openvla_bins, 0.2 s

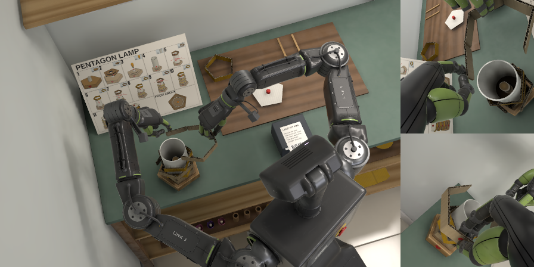R 39 1 1678, -1 49 87, -89 39 -23, 0, tips 16 39 124, 23 54 125, 7 52 125, -10 43 56, -22 42 51. L -157 10 1683, -6 57 82, -79 48 -39, 0, tips 33 -78 94, 29 -110 121, 6 -40 64, -10 -38 58, -22 -38 55. Base. Camera 1740, -9 -46 -88

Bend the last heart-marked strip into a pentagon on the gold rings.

128 128 128 128 128 128 0 128 128 128 128 128 128 128 128 128 128 128 128 128 128 128 133 146 118 131 135 142 0 128 128 128 128 128 128 128 128 128 128 128 128 128 128 128 128 128 128
